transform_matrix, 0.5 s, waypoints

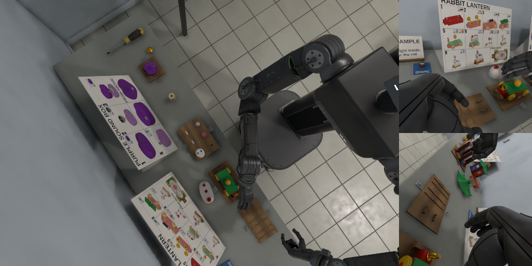R 502 63 880, 38 1 -93, 28 95 13, 80, tips 13 -7 104, 18 85 105, 3 86 105, -10 86 102, -23 84 88. L 435 286 927, -24 -72 -65, -97 14 20, 21, tips 13 -16 105, 13 -63 106, 5 -36 62, -9 -34 55, -18 -33 50. Base. Camera 559 -168 2058, -5 -7 -100, -82 57 1
right matrix: -0.884 0.278 0.377 0.502 0.305 0.952 0.012 0.063 -0.356 0.126 -0.926 0.880; gripper: 0.080; thumb: 0.013 -0.007 0.104; index: 0.018 0.085 0.105; middle: 0.003 0.086 0.105; ring: -0.010 0.086 0.102; little: -0.023 0.084 0.088
left matrix: 0.056 -0.969 -0.240 0.435 -0.682 0.138 -0.718 0.286 0.729 0.204 -0.653 0.927; gripper: 0.021; thumb: 0.013 -0.016 0.105; index: 0.013 -0.063 0.106; middle: 0.005 -0.036 0.062; ring: -0.009 -0.034 0.055; little: -0.018 -0.033 0.050
base: 0.000 0.000 0.000

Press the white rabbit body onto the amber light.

right matrix: -0.673 0.712 0.203 0.539 0.740 0.652 0.167 0.019 -0.013 0.262 -0.965 0.880; gripper: 0.071; thumb: 0.013 -0.002 0.105; index: 0.018 0.081 0.105; middle: 0.003 0.082 0.105; ring: -0.010 0.082 0.102; little: -0.023 0.083 0.089
left matrix: 0.056 -0.969 -0.240 0.435 -0.682 0.138 -0.718 0.286 0.729 0.204 -0.654 0.927; thumb: 0.013 -0.015 0.105; index: 0.013 -0.062 0.105; little: -0.017 -0.033 0.050
